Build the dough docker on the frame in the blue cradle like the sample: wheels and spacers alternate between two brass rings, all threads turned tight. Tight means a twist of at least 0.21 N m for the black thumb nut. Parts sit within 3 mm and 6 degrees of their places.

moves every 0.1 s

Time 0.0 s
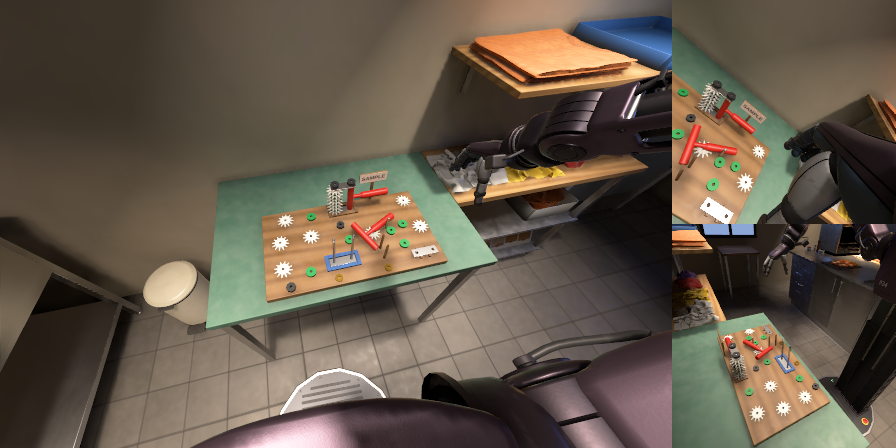C553 R562587338500600500485500599080t513490603i518589604m503590605r489590602l476588586e588503266 E491553

R499500499
B502499505
B506495517
R498500501 B511490533
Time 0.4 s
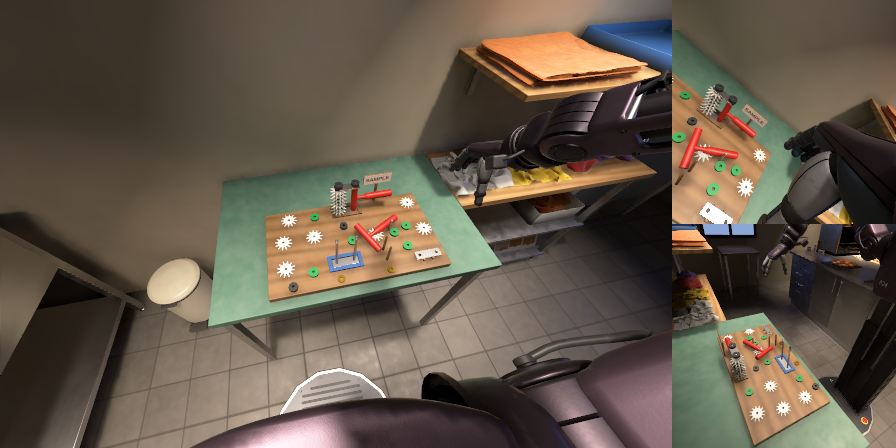C553 R562586338500600500485500599080t513490603i518589604m503590605r489590602l476588586e589503265 E491553

B517486548
B522483559
B525480568
B525480571
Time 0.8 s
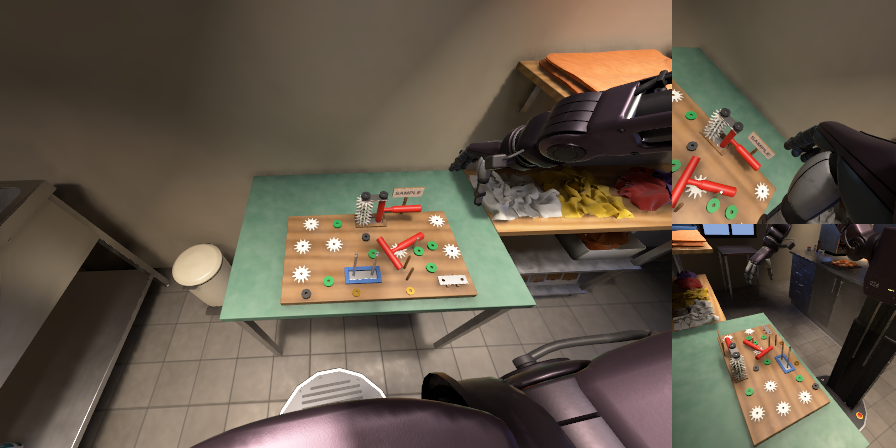C553 R562587338500600500485500599080t513490603i518589604m503590605r489590602l476588586e588503262 E491553

B525481569
B522483563
B518485553
B513489538
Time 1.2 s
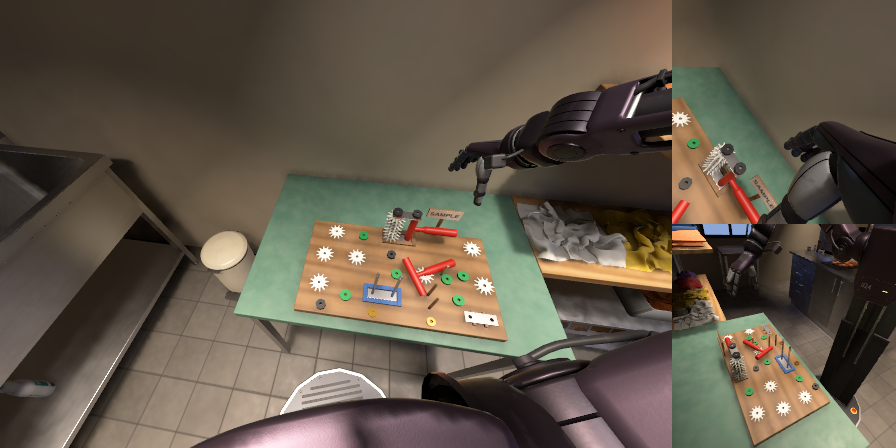C553 R562587337500600500485500599080t513490603i518589604m503590605r489590602l476588586e588503263 E491553

B508493522
hold
hold
hold
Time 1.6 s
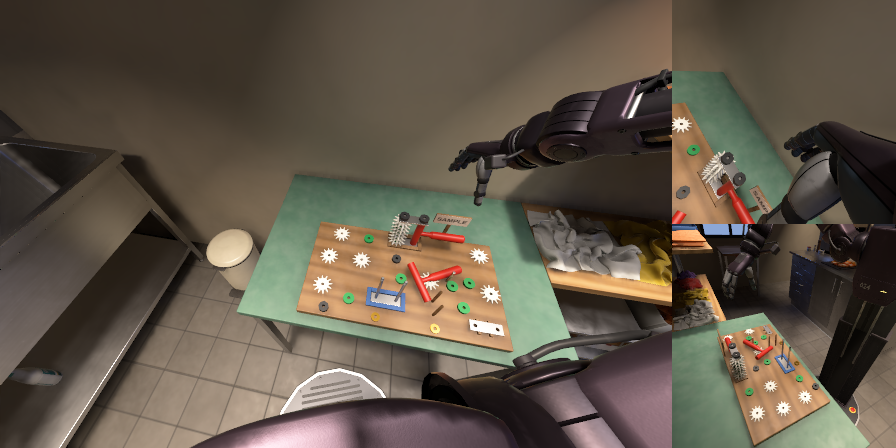C553 R562587337500600500485500599080t513490603i518589604m503590605r489590602l476588586e588503265 E491553

hold
hold
R499500501
R499496500e500496500
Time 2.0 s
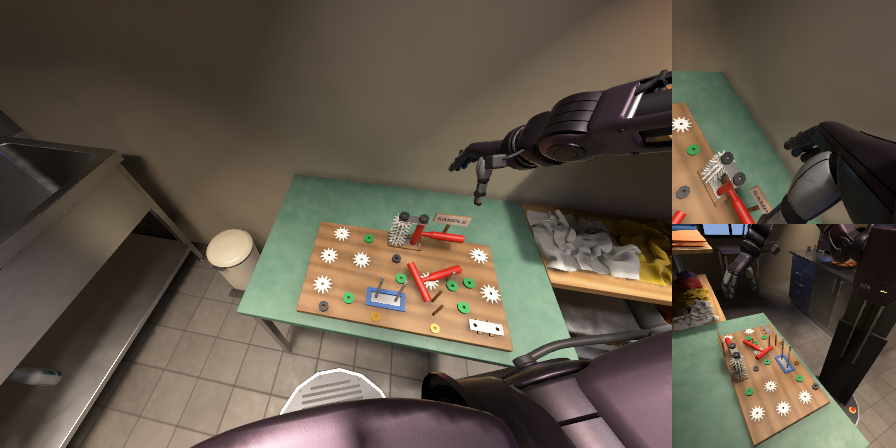C553 R562587338500600500485500599080t513490603i518589604m503590605r489590602l476588586e588503265 E491553

R498489499e500490500
R498485499e501486500
R499488499e501488500
Re501495500
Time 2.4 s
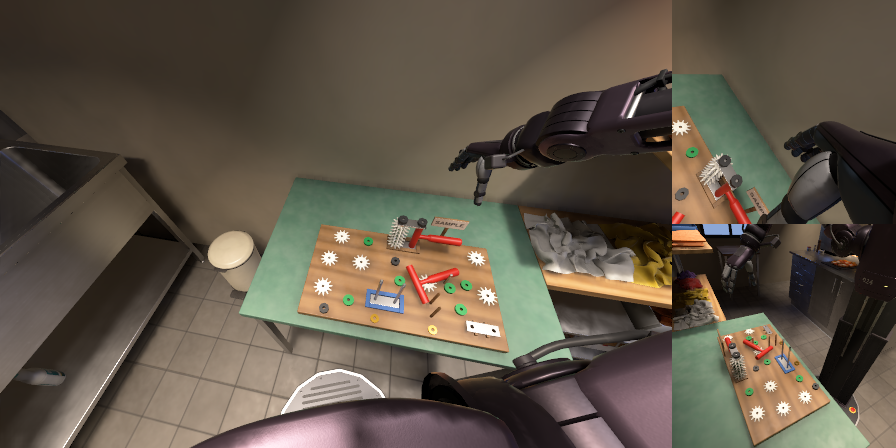C553 R562587338500600500485500599080t513490603i518589604m503590605r489590602l476588586e588503266 E491553

R499499500
hold
hold
hold
E494502
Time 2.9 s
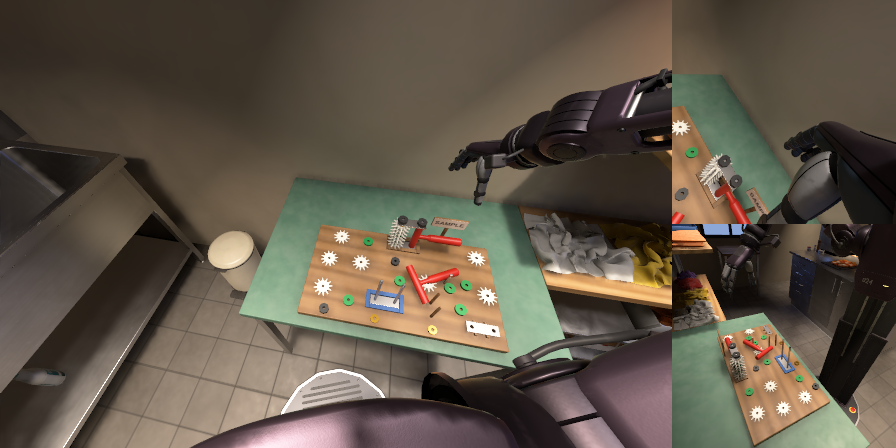C553 R562587338500600500485500599080t513490603i518589604m503590605r489590602l476588586e588503266 E491553

E473508
E442516
E413524
E399528
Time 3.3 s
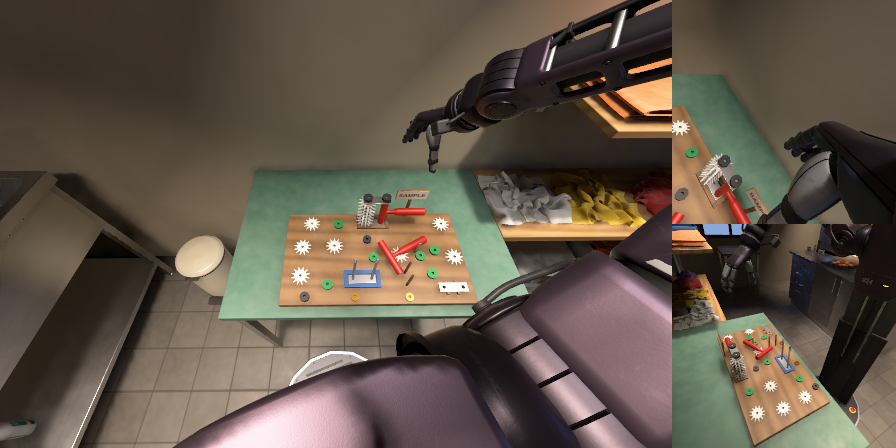C557 R533585352500600500461500592080t513490603i518589604m503590605r489590602l476588586e576501288 E477557

E408526
E436519
hold
hold
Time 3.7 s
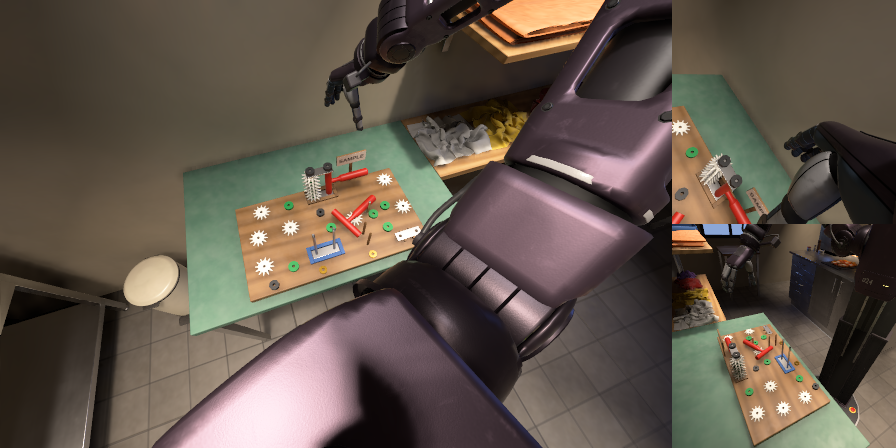C562 R499584358500600500437500578080t513490603i518589604m503590605r489590602l476588586e557500308 E461561

hold
hold
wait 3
Rm500497500
Ri498500500m500480498r500487501l500496502
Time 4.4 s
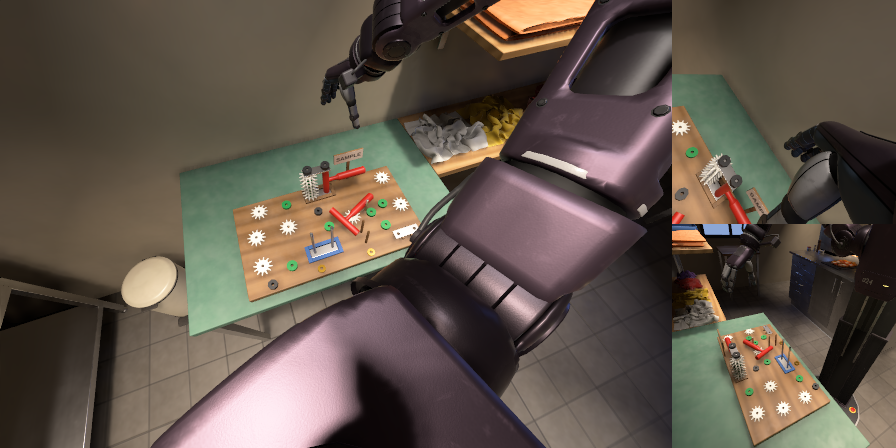C562 R498584358500600500437500577080t513490603i518589604m503587605r489589602l476588586e557500309 E461562

Ri496500500m501457483r500463494l502476506
Ri496500500m502454463r502448471l505451493
Ri497500500m501472464r502461456l506451469
Rm501490479r502485465l504474462
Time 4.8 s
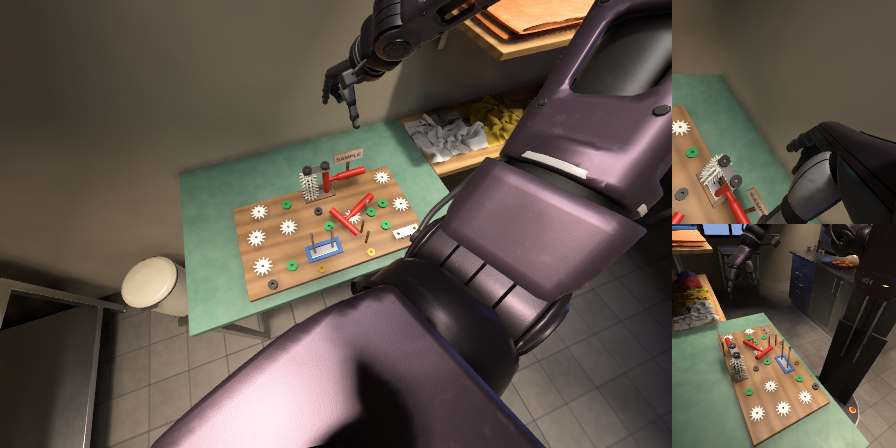C562 R498584358500600500437500578061t513490603i513589604m505538569r491534567l482533569e557500309 E461562

Rm500498493r501497484l501495473
Rm500499495r500500497
R500501498t500503501i500497501r500499496l500500496
R503507494499502501500t500509500i500490499
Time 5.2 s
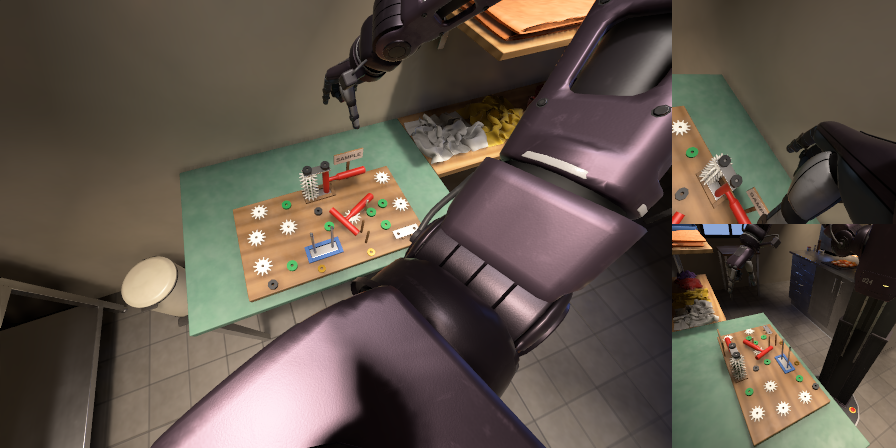C562 R499584358500600500437500578059t513490603i513588604m505536563r492534558l482533551e557500309 E461562

R507516489498506502500t500511496i500489496
R512530483497510505500t500512491i500487487r500500499
R516542478496514507500t500512487i500489488
R519551474495516508500t500512490i500490492
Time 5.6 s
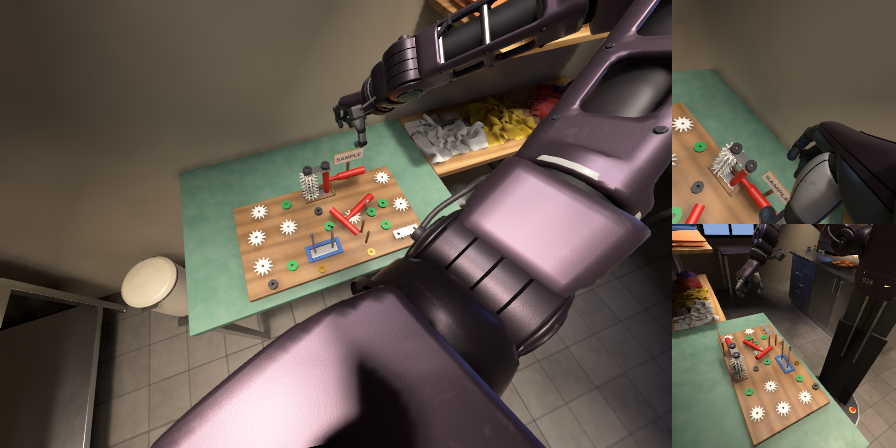C562 R504597351492600496449500586031t513508594i513568593m505536562r492533555l482533550e570514311 E461562

R519554472495517508500t501511495i501491498
R517556470496516509500t500504499i501496499
R517557470497516509500t500500499i500498500
R518557471497516509500t500504498i501494498l500500499
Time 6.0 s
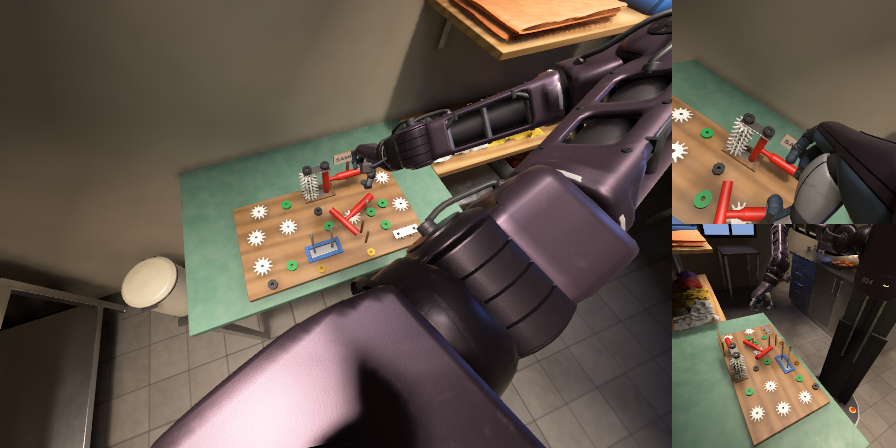C562 R511619340478597494469499595022t513514591i514562591m505536562r492533555l482533550e581536310 E461562

R519557471497517509500t501514496i502485495m500500498r500500498l501500498
R519557471498517509500t500502500i500500501m501500500r500501500l501500500
R519558471498517509500m500500501r500500501l500500501
R519557472499516509500r500500501l500500501
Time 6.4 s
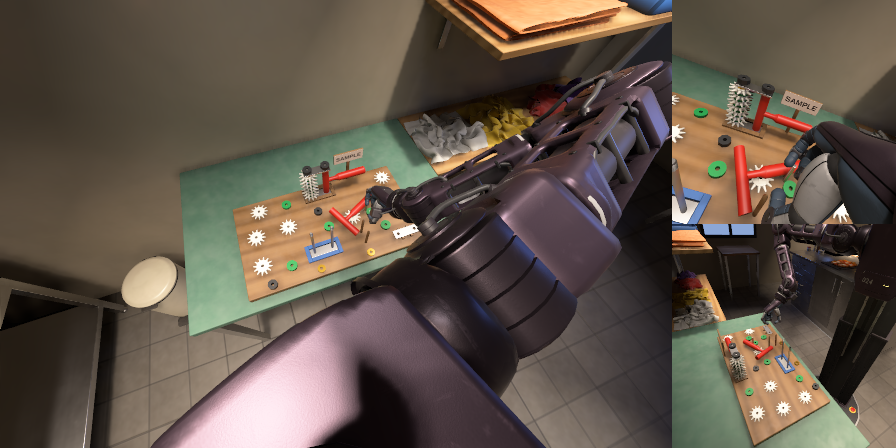C562 R518641330465594497492500600016t513519590i514560592m505536562r492534556l482533550e582550311 E461562

R519558472500516509500t500498501
R518557473500515509500i500501500
R516555474500514508500
R512546480501511506500
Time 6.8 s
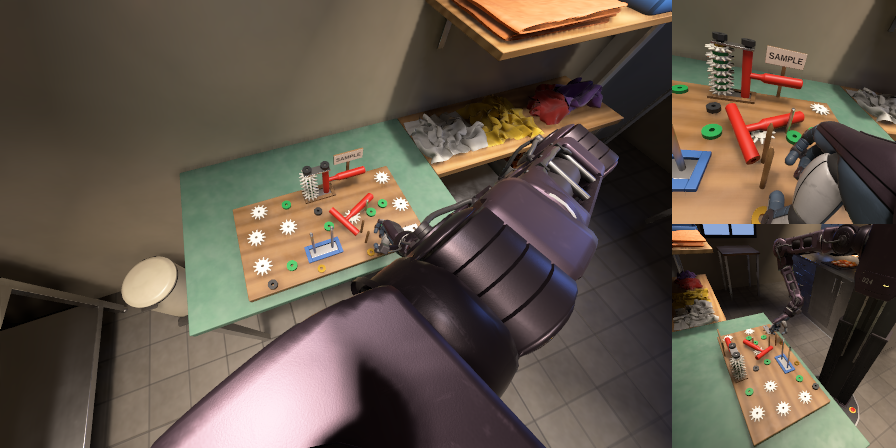C562 R524663320454589505511500599018t513518591i514561592m505536562r492534556l482533550e580570310 E461562

R507535486501508504500e501535481
R504520493e505520482
R502508497500502500500
R500501500
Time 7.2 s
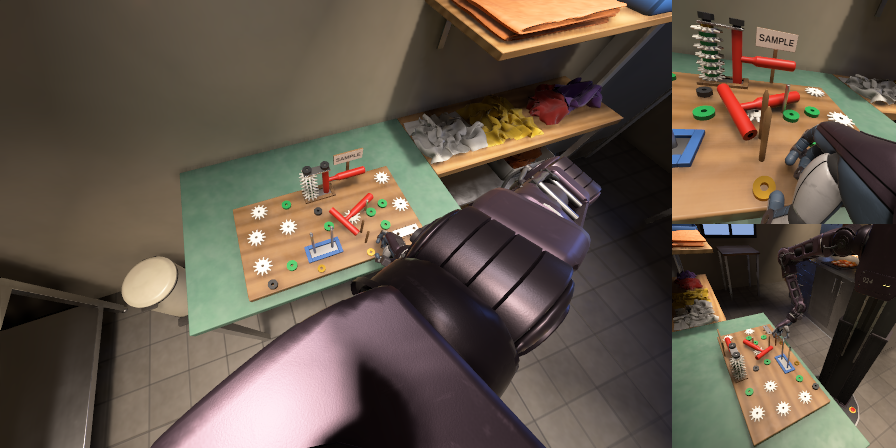C562 R526670317452587508516500599018t513518591i514561592m505536562r492534556l482533550e580580304 E461562

hold
hold
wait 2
R498499500
hold
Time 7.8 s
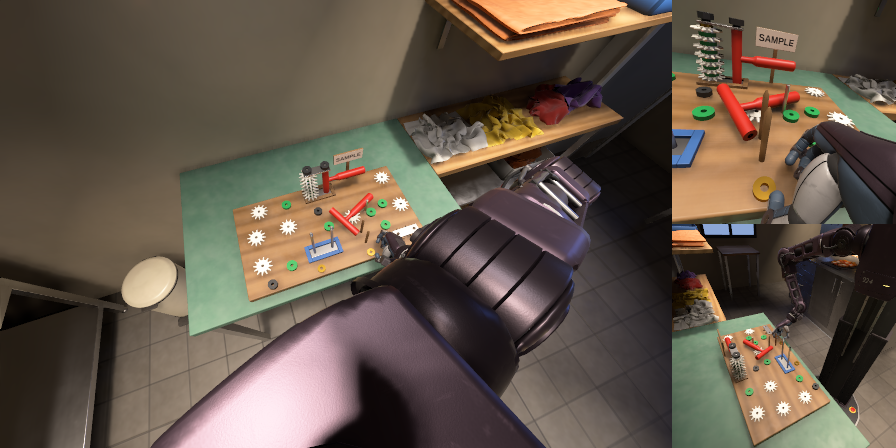C562 R526670317452588508516500599018t513518591i514561592m505536562r492534556l482533550e581580304 E461562

hold
hold
R498500499
R497502498
R496504498
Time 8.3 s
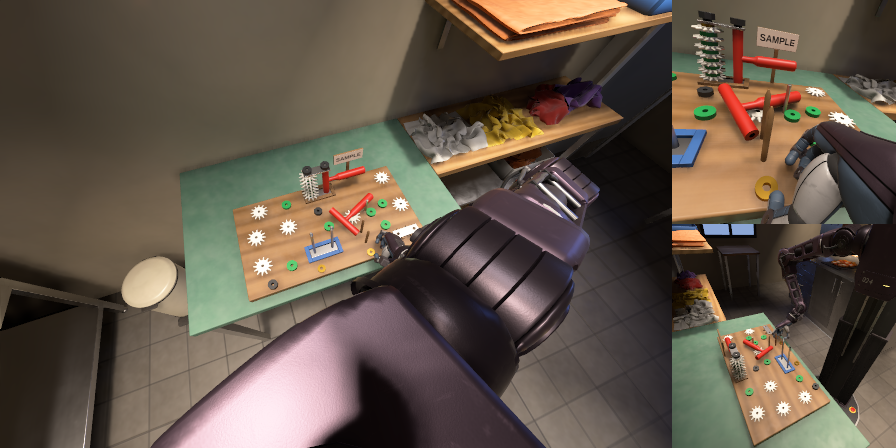C562 R525671317452588508516500599018t513518591i514561592m505536562r492534556l482533550e580580304 E461562

R495505498
R495505499
R496505500
R496505500
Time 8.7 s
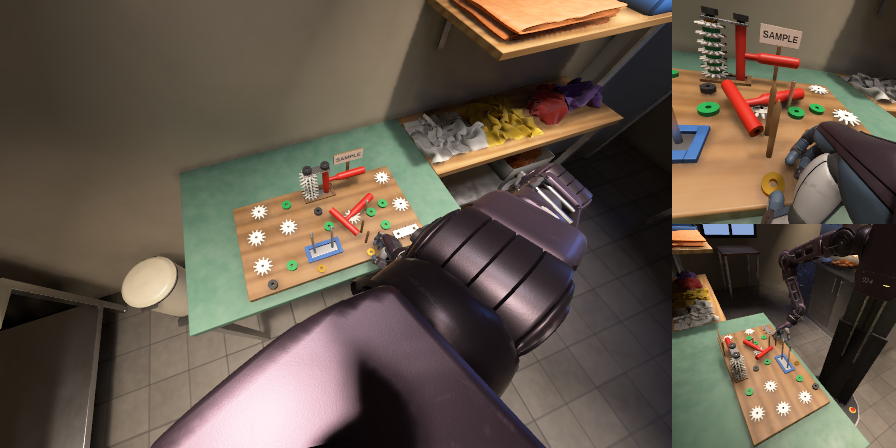C562 R524673317452588508516500599018t513518591i514561592m505536562r492534556l482533550e580583303 E461562

R496505500
R496506500
R496506500
R496505500
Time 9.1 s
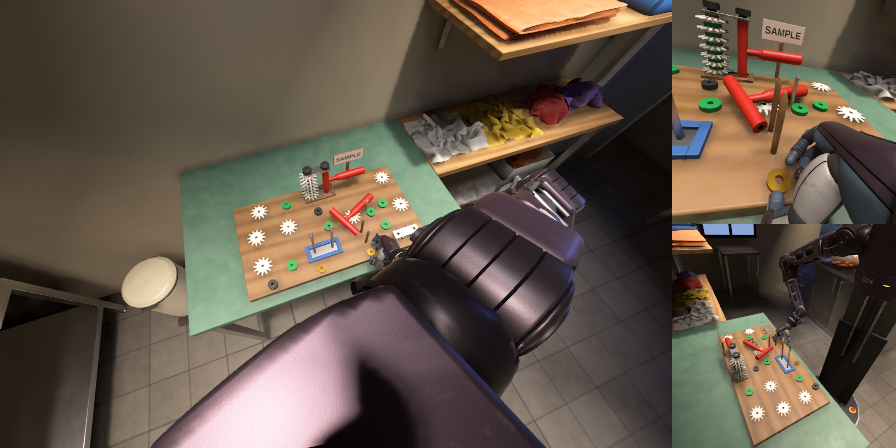C562 R523675317452588508516500599018t513518590i514561592m505536562r492534556l482533550e579585302 E461562

R499500500
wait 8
Rt500499500
R499501500i499500500
Rt501499500
hold
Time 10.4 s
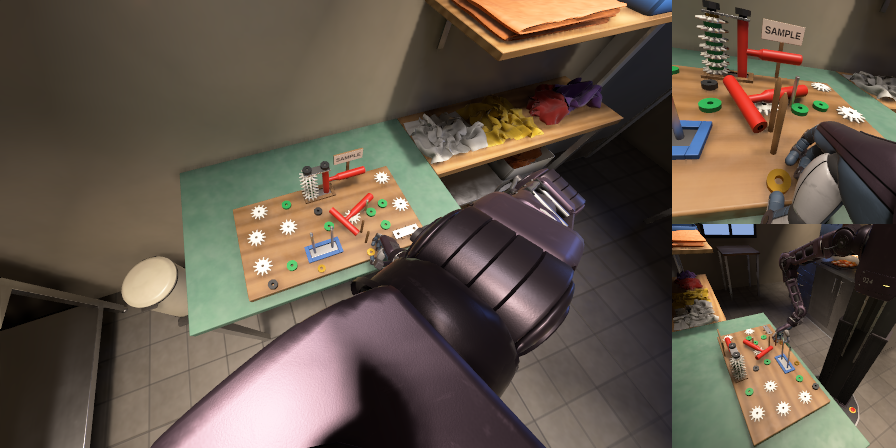C562 R523675317452588508516500599019t514517590i514561591m505536562r492534556l482533550e579585302 E461562

hold
hold
R499501499t499501500i499501500
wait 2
Rt500512500i501489500
hold
Ri501489500
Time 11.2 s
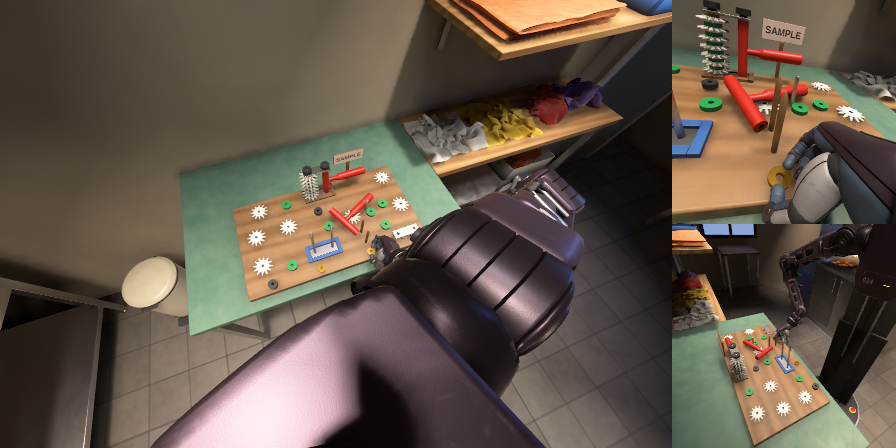C562 R523675317452588508516500599009t515523591i514554592m505536562r492534556l482533550e579585303 E461562

Rt499500500i500500499
Rt499499498i500497498m500500499r500500499l500500499
Rt499501497i501495497m500500497r500500497l500500498
Rt499500499i500497499l501500498
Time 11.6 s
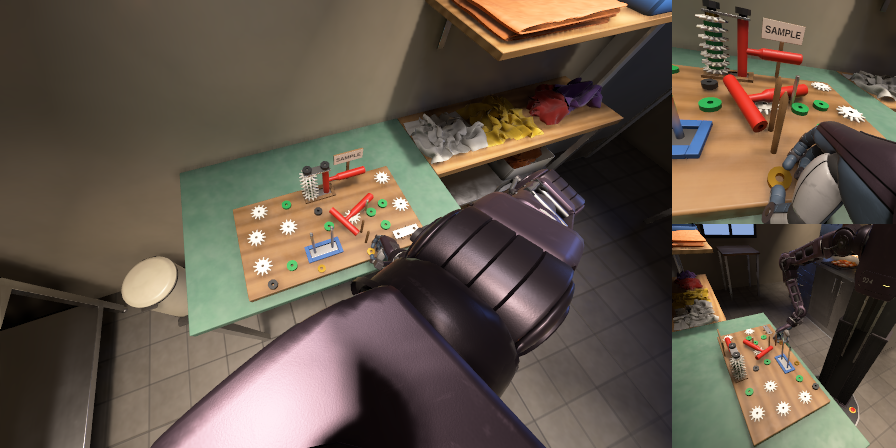C562 R523675317452588508516500599010t515522590i515553591m505536560r492534554l482533549e579585302 E461562

Rt500504499i501496499m500500497r500500497l501500498
R499500500i501495499m500500497l501500498
R499499500t500505498i501494498r500500498l500500498
R499498500m500500497r500500498l500500498
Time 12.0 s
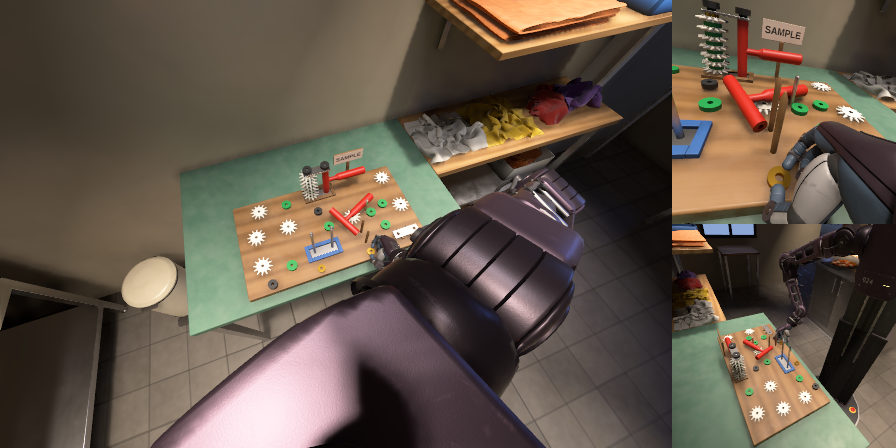C562 R523675317452588508516500599009t515523590i515554592m505536557r492533551l483533546e579585302 E461562

R499496500t500503499r500500498l500500498
R499489500t499501499i500496498r500501498l500501499
R499481500i500496499m500501500r500501499
R497469500500497500500r500502500
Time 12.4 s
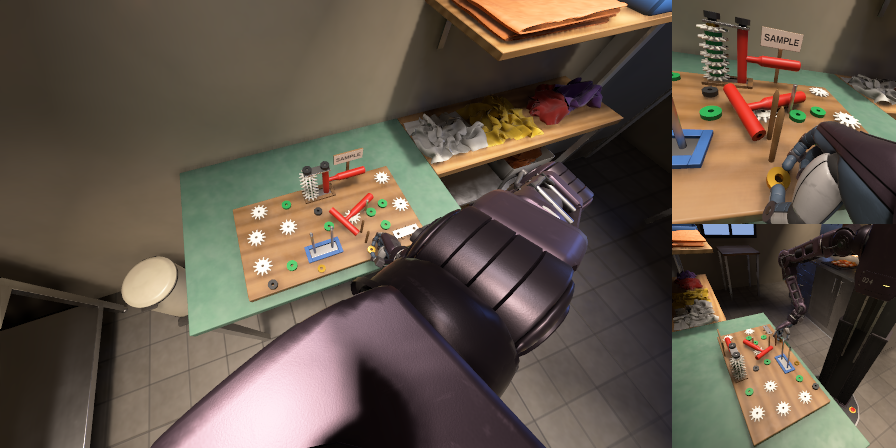C562 R523670317452588508516500599009t515523590i515553592m505537555r492534549l482534545e580582303 E461562

R495456500500492500500m500500501l500500501
R490450501500483500500r500500501
R483454502500472501500t500502499i501496498
R477464503500463501500i501495498r499500500
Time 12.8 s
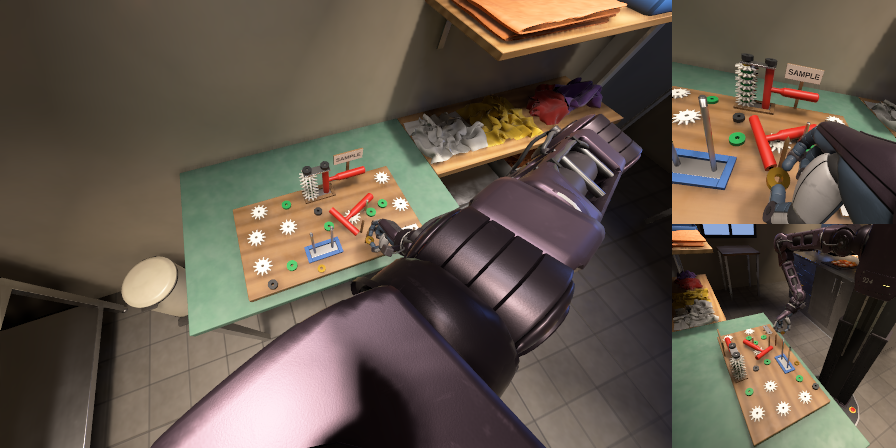C562 R519652317452587495489500599009t515523591i515553592m505537556r492534550l482534546e582565309 E461562

R474472503500457501500t500503499m500501499r499501499l500501499
R472478502500454500500t500504498i501494497m500501498r500501498
R471482502500453501500l500501498
R475487502500459500500m500500498r500501498
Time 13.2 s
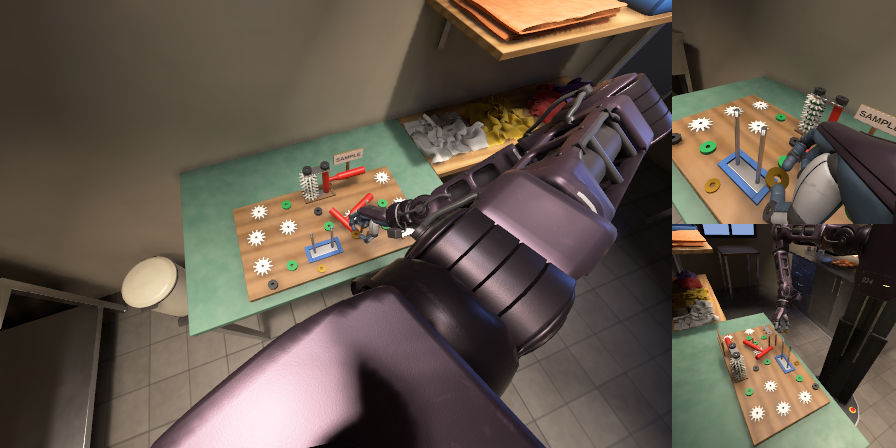C562 R508643317462587469435499576009t515523591i515553592m505538554r492536548l482535544e581554312 E461562

R486494502500475499500
Rl500500499
Rt500503498
Rt500501499i501497498l501500500
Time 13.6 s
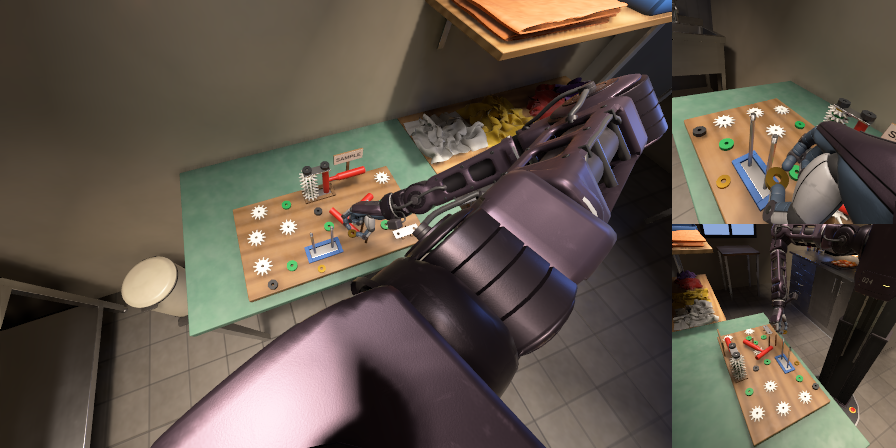C562 R507643317468587464424499565009t515523591i515553592m505537553r492536547l481535543e581554312 E461562

Rm500500502r500499502l501499501
Rl501499502
Ri500497499m500500503r500499502
Rl500500502
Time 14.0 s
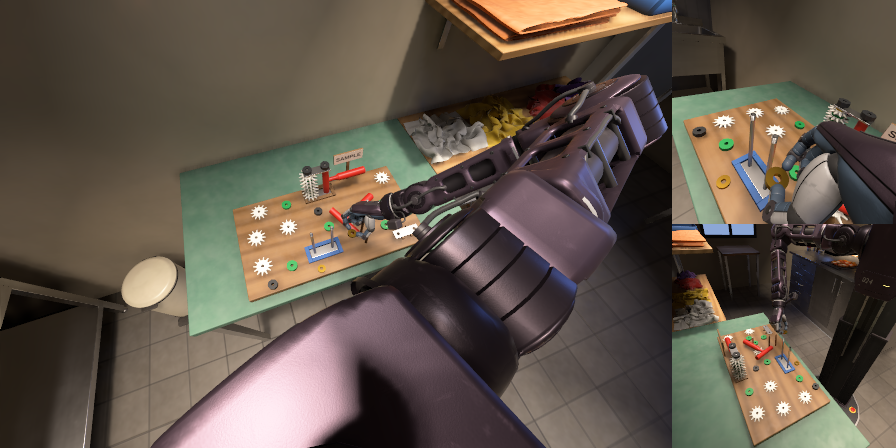C562 R507643317468587464424499565009t515523591i515553592m505537555r492535549l482534545e581555312 E461562

R497500498
hold
hold
hold
R496487499500503499500
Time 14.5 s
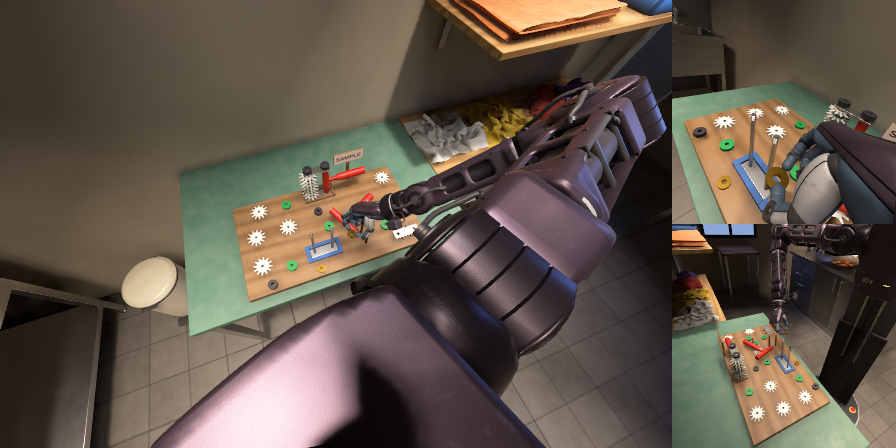C562 R507643317468587463424499565009t515523591i515553592m505537557r492535550l482534546e581555312 E461562

R495475499500505499500
R494469499500507499500
R493471500500507500500i501496498r500500501e499476499
R494480500500505500500t500502499
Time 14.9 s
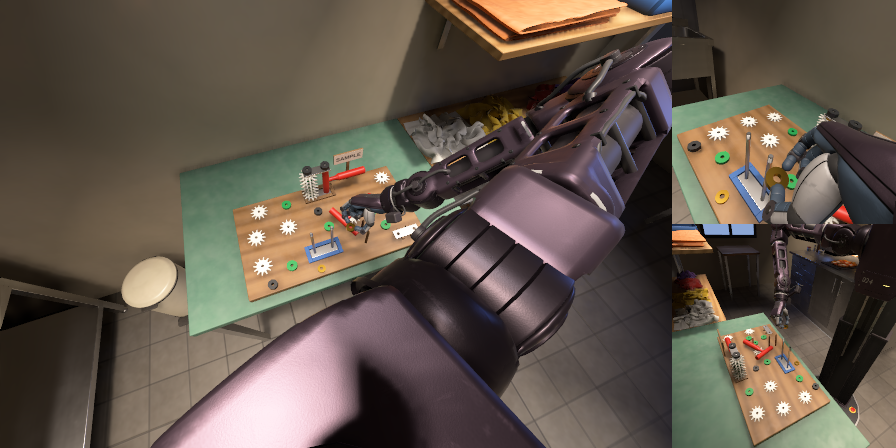C562 R505632317466588466430500571009t515523591i515553592m505537557r492535550l482534546e580545313 E461562

Ri501495498m500500499r500500499l500500499
Ri501496498
Rt499501499i500497499
hold
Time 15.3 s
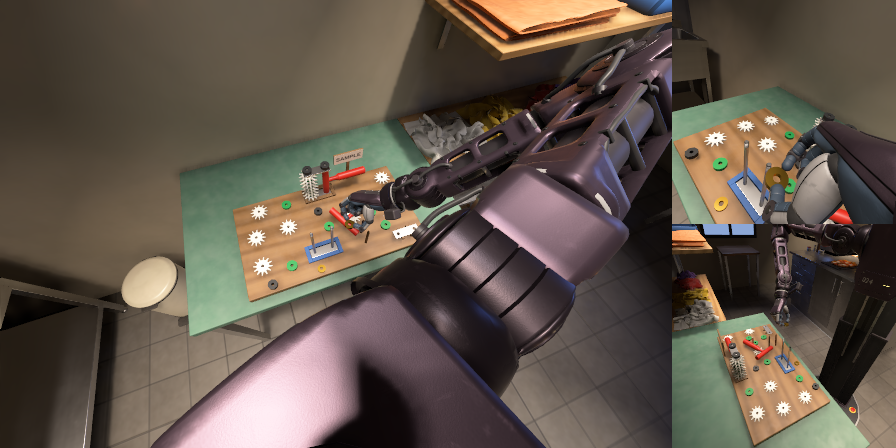C562 R505630317465588467431500573009t515523591i515553592m505537556r492535549l482534545e580543313 E461562

Rm500500501r500500501l501500501
Rt500501499
hold
R498499501
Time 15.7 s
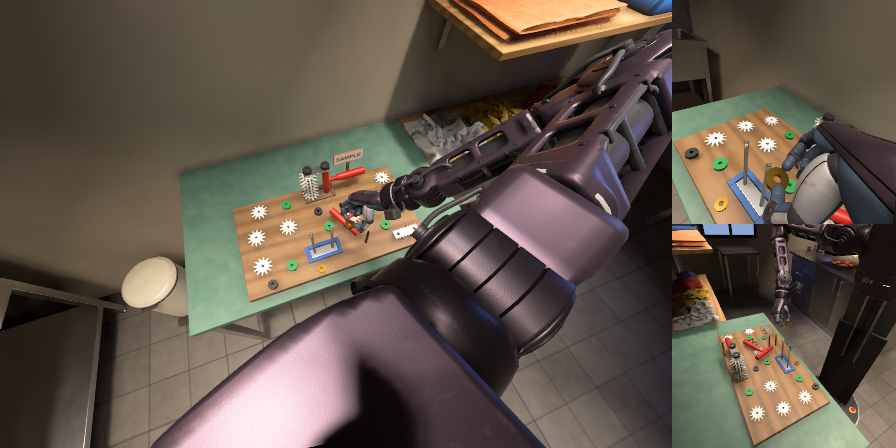C562 R505630317465587467431500573009t515523591i515553592m505537557r492535550l482534546e580543313 E461562

R497500503
R496500505501500499500
R496500506e501502500
R495500507502499498500e500505500
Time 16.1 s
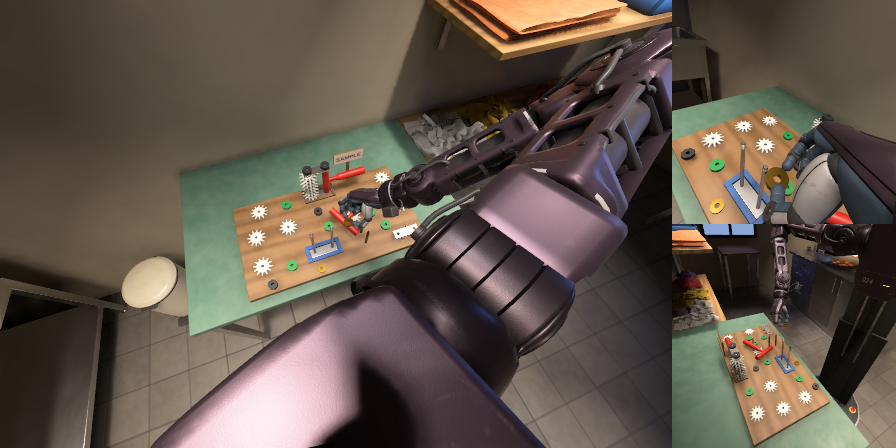C562 R504630319465588467431500573009t515523591i515553592m505537557r492535550l482534546e580543313 E461562

R495500508502499498500e501504500
R495501508502499498500e499506501
R495501510502498498500e498505502
R495502510502498498500e499505502
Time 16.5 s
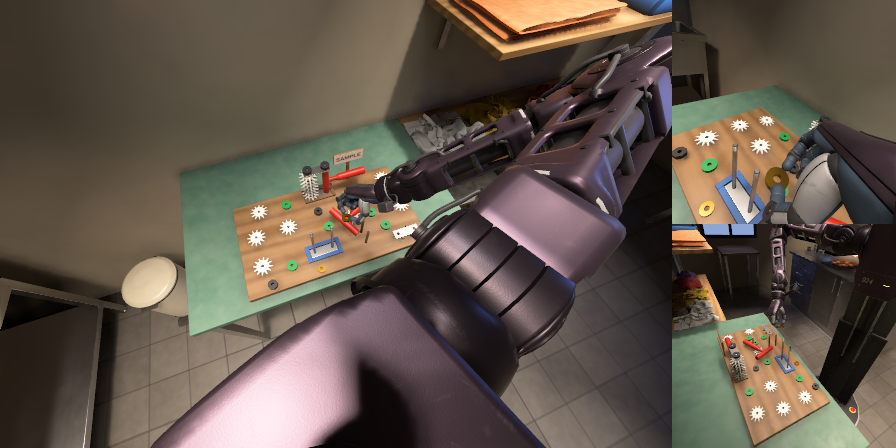C562 R503630323468590469430500571009t515523591i515553592m505537557r492535550l482534546e580545313 E461562

R496502510503497497500e498506502
R496502509503497497500e501507500
R496503507503496498500e499508501
R497503507503496498500e500508500
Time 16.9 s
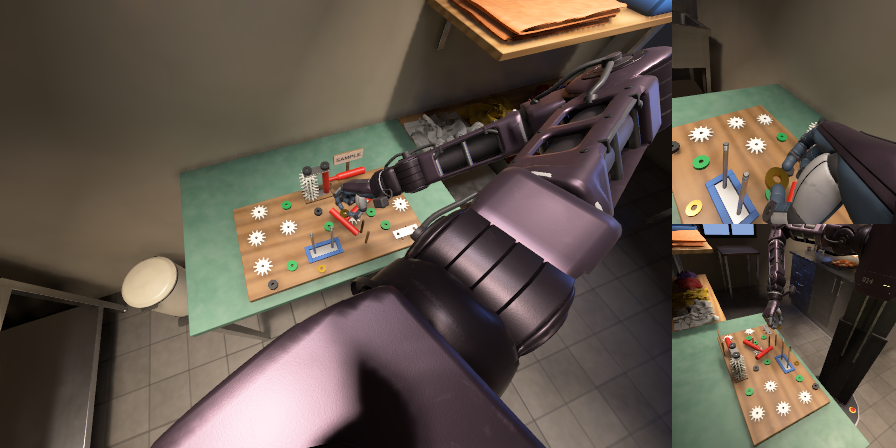C562 R502632327472592471427500568009t515523591i515553592m505537557r492535550l482534546e580548314 E461562

R497504506503495497500e501510500
R497503504503494497500e501510499
R497504502504491497500e501510499
R496504499504489497500e501510499
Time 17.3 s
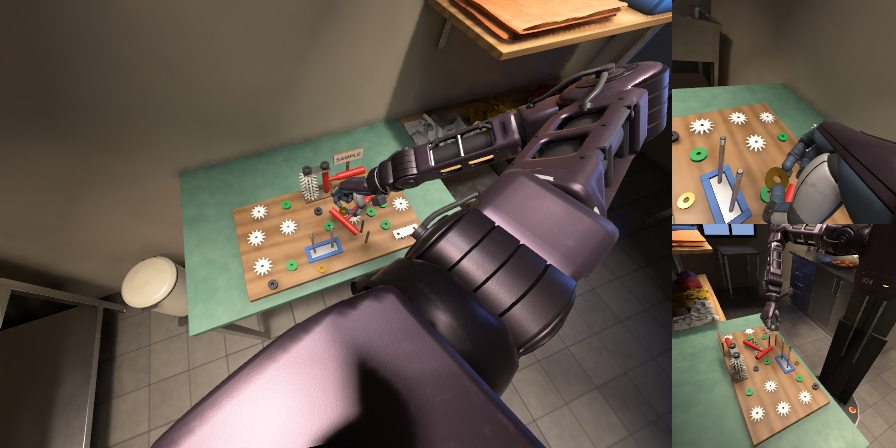C562 R501633329478594473422500562009t515523591i515553592m505537557r492535550l482534546e580552313 E461562

R495503496505486497500
R494502492505484497500
R492500489506481497500
R489499485506478497500
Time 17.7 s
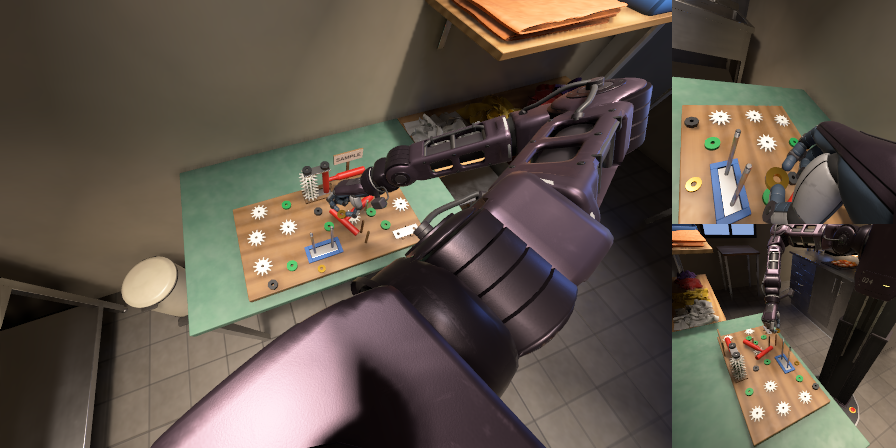C562 R500634327486596475412500548009t515523591i515553592m505537557r492535550l482534546e580556314 E461562

R488496483506477498500
R487493481505477498500e495509504
R487491481505478499500
R488491484504482499500
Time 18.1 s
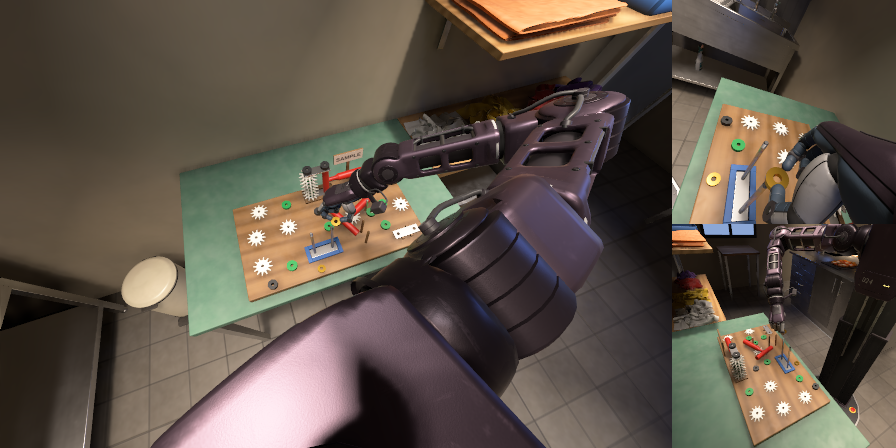C562 R496633321496598480402500519009t515523591i515553592m505537557r492535550l482534546e578560315 E461562

R491493488503487499500
R494496493501492500500
R497498497
hold
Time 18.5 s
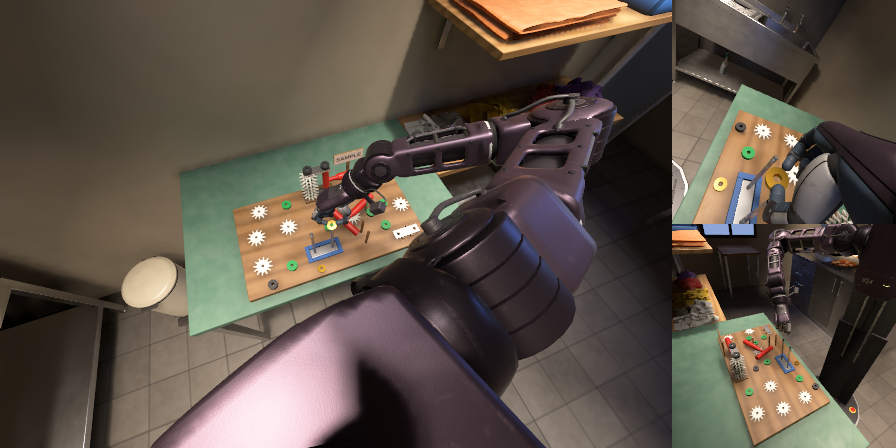C562 R493630317500598482400500502009t515523591i515553592m505537557r492535550l482534546e577562316 E461562

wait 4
R500500499
hold
hold
hold
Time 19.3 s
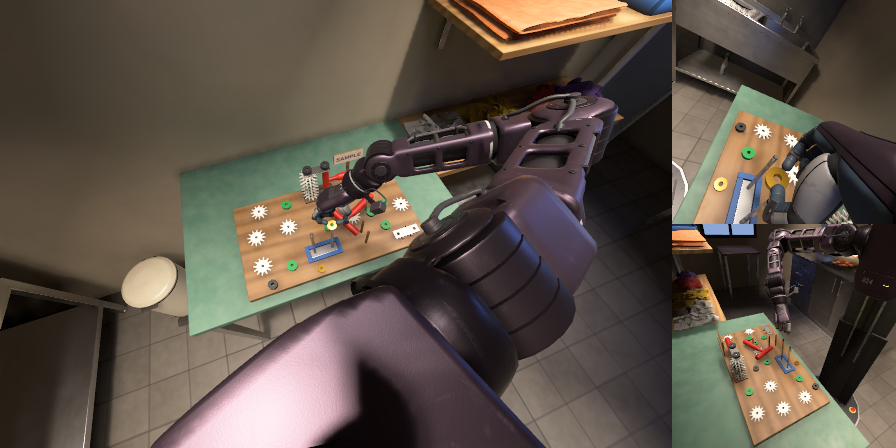C562 R493630317499598482400500502009t515523591i515553592m505537557r492535550l482534546e577562316 E461562

R496502500498493499500
R492504501495485499500
R485506501492475499500
R481508501489468498500
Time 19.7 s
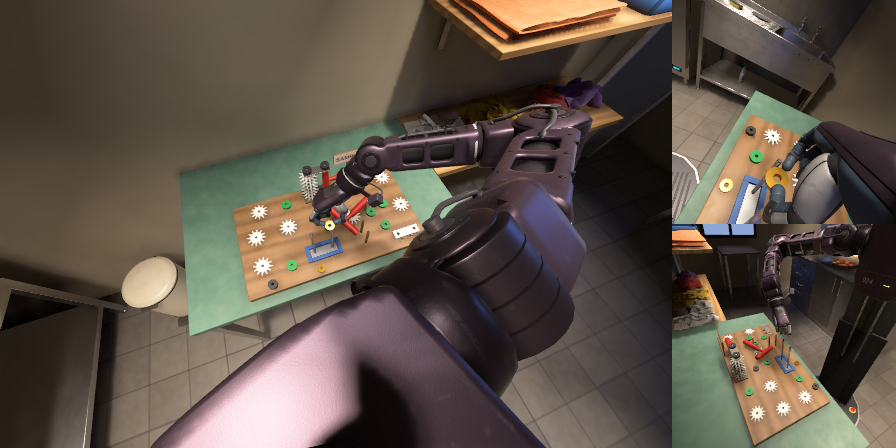C562 R491632318504597477401501485009t515523591i515553592m505537557r492535550l482534546e572569318 E461562

R478509500488463496500t501502499i501496498
R477510499488461494500t500504498i501494498m500500499r500500499l500500499e438537520
R478510498490464493500t500504499m500500498r500501498l500500498e436520522
R481510498492469493500t500504501i500500502m500499506r500499505l500499504e441496525
